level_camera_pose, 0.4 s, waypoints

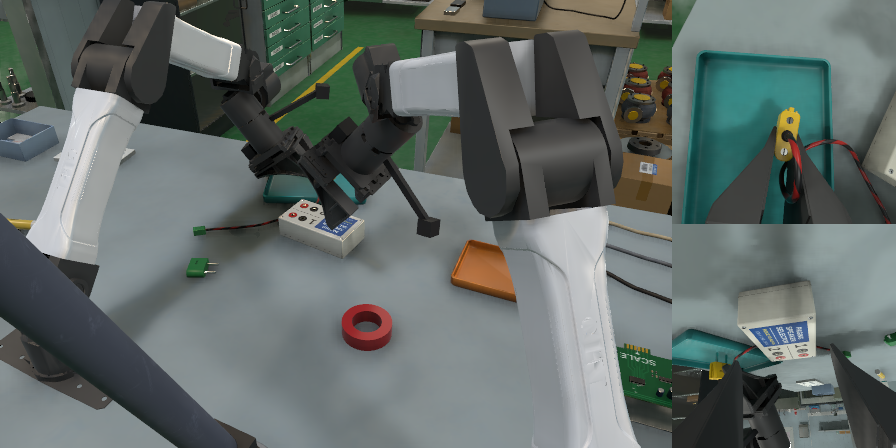R 8 449 684, -50 77 40, -56 6 -83, 75. L -36 482 856, 57 81 -13, -21 -1 -98, 13. Camera 520, -1 57 82, 100 2 0
R502612421450577540444506417075 L491620464557581487479499402013

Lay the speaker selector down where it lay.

R509602415450576541444508418074 L491620464557581487479499402003
